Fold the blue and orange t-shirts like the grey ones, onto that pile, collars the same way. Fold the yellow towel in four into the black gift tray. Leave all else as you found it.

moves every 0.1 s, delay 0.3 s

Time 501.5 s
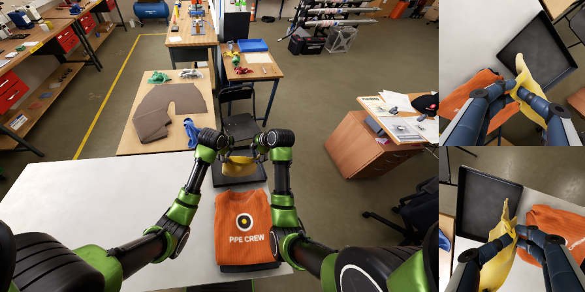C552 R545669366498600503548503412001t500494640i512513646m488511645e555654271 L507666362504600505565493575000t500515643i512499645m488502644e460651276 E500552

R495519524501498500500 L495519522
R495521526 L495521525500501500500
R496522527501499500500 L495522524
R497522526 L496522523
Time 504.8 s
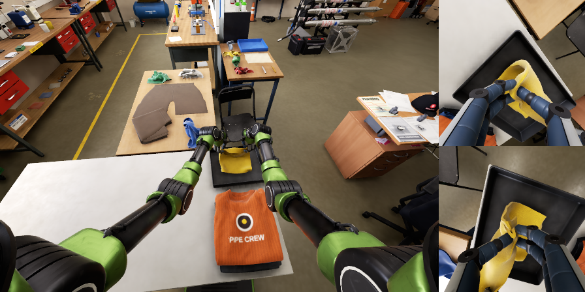C552 R540704406498600503551504414001t500494640i512513646m488511645e553636303 L502702401505600505566493575000t500515643i512499645m488502644e463634302 E500552

R502520480 L501522480
R501521482 L501523481
R501523482 L501523483
R501523484 L501524484
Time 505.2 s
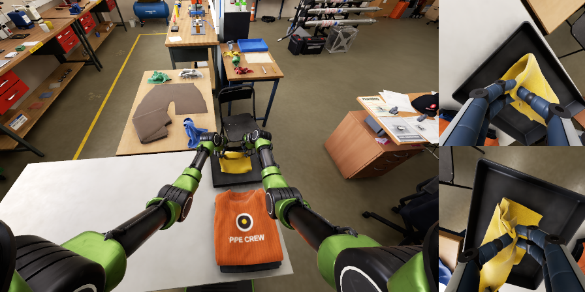C552 R541710400498600503551504414001t500494640i512513646m488511645e553640297 L503709395505600505566493575000t500515643i512499645m488502644e462639297 E500552

R501523485 L501525485
R501523487500501500500 L501525486
R501524488 L500526488
R501524490 L500525491
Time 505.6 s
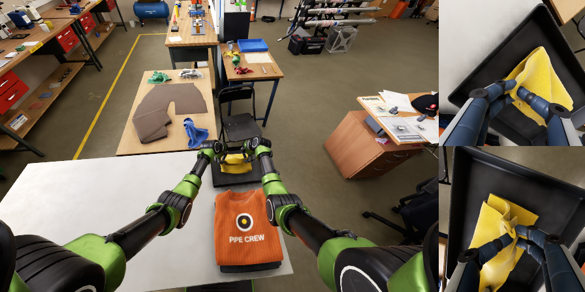C552 R541717395498600503551504414001t500494640i512513646m488511645e553643294 L503716390505600505566493575000t500515643i512499645m488502644e462641294 E500552

R500517493 L500518494
L500509496
hold
hold
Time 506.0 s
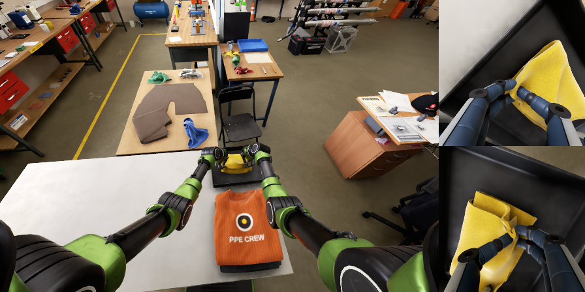C552 R541726392498600503550503414001t500494640i512513646m488511645e554644292 L504725387505600505566493575000t500515643i512499645m488502644e462641293 E500552

hold
hold
R500500497 L499500496
R501499495 L500499493
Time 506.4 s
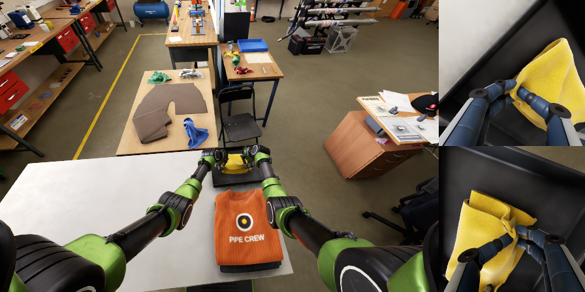C552 R541726392498600503551504414001t500494640i512513646m488511645e554644293 L504726386505600505566493575000t500515643i512499645m488502644e462641294 E500552

R501499493 L500499490
R501499493 L500499490
R501499494 L499499492
hold
hold
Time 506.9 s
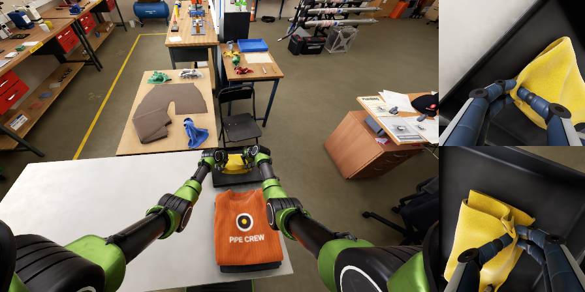C552 R542726391498600503550504414001t500494640i512513646m488511645e554644291 L504726385505600505566493575000t500515643i512499645m488502644e462642291 E500552

hold
hold
Rm500481491 Lt500474487i500520488m500518489
Rt500508496i500487494m500489495 Lt500483492i500509494m500507495
Rt500490503i500504499m500506500 Lt500501499i500487500m500485501
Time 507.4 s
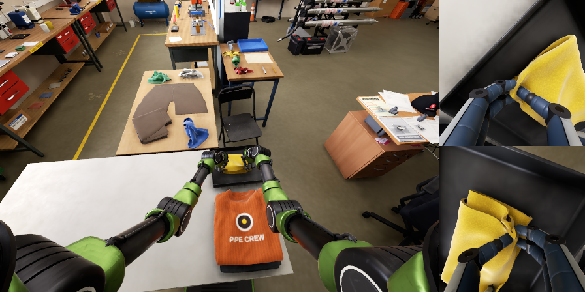C552 R542726390498600503550504414001t500494640i512513646m488511645e554645290 L504726383505600505566493575000t500515643i512499645m488502644e461644289 E500552

Rt500476505i500515501m500518501 Lt500514502i500474501m500474502
Rt500475505i500517500m500520501 Lt500518503i500471501m500473502
Rt500481503i500514501m500516501 L500499499i500479501m500477501
Rt500493501i500506500m500507500 Lt500506501i500491501m500488501
Rt500499500m500501500 Li500498500
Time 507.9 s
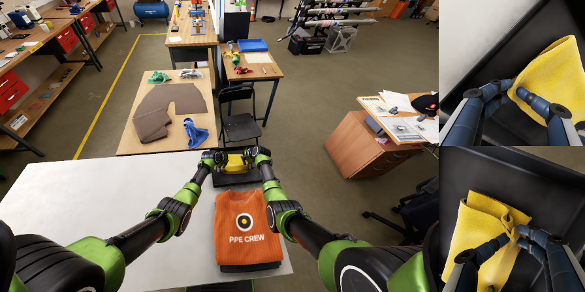C552 R542726390498600503550504414016t500484643i512518646m488517646e554645290 L504726383505600505566493575011t500518643i512489645m488491645e461644290 E500552

hold
Rt500501500
R500499498
L499499498
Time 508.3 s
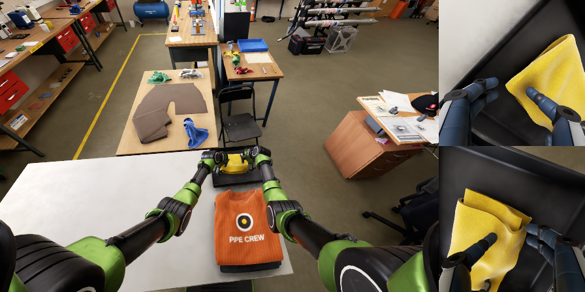C552 R542726390498600503550504414045t500468646i512531646m488531647e554645290 L504726383505600505566493575045t500531646i512470646m488469647e461644290 E500552

R500499497
R501499497 L499499497
R501499497 L499499497
R501499497 L498499497
R501499496 L498499497
R501499496 L498499497
